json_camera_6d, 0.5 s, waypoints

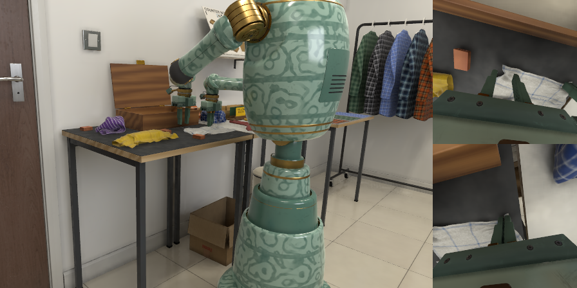R -32 -98 1701, -7 97 24, 65 -14 74, 2. L -154 -105 1566, -7 97 24, 67 -14 73, 33. Base. Camera 1094, 4 -97 -22
{"right": {"position": [-0.032, -0.098, 1.701], "rotation": [-0.754, -0.209, 0.623, 0.653, -0.138, 0.744], "gripper": 0.002}, "left": {"position": [-0.154, -0.105, 1.566], "rotation": [-0.744, -0.209, 0.635, 0.665, -0.138, 0.734], "gripper": 0.033}, "base": [0.000, 0.000, 0.000]}

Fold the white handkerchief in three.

{"right": {"position": [-0.031, -0.100, 1.701], "rotation": [-0.738, -0.227, 0.635, 0.664, -0.078, 0.744], "gripper": 0.003}, "left": {"position": [-0.152, -0.097, 1.578], "rotation": [-0.721, -0.212, 0.659, 0.689, -0.128, 0.713], "gripper": 0.033}, "base": [0.000, 0.000, 0.000]}
